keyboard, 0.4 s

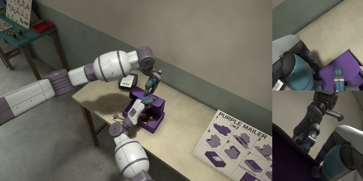R 119 824 646, 81 22 55, 15 -97 18, 0, tips 21 47 153, 24 73 156, 8 56 79. L 100 816 702, -22 90 -38, -59 -43 -68, 11, tips 22 -35 152, 23 -79 153, 8 -54 90. Base. Camera 1809, 2 75 66, 100 -3 0

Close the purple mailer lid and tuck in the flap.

R> a35 r2 s24 z14 thumb 0 -11 0 index -1 9 -2 middle 0 -1 11 L> f3 k2 j1 x11 thumb 0 1 0 index 0 -3 1
